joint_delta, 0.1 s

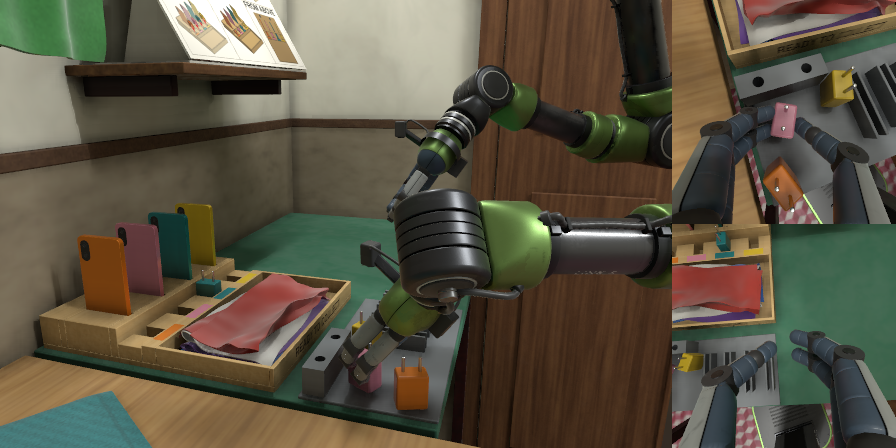R joints -13 -26 136 24 -65 104, 416 -138 157, 53 -14 -84, -26 -97 0, 14, tips 0 -16 145, 12 15 146, -12 15 147. L joints 12 -8 101 51 -104 35, 462 154 43, 45 -36 -82, -62 -79 1, 19, tips 0 18 145, 12 -18 147, -12 -19 147. Torso joints 678. Base. Camera 467 710 350, 6 -97 -25, -100 -6 -1

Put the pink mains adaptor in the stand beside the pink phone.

R500500500500500500501t500500500i500500500m500500500 L500500503501498502486t500486494i500513495m500513496 B500500500
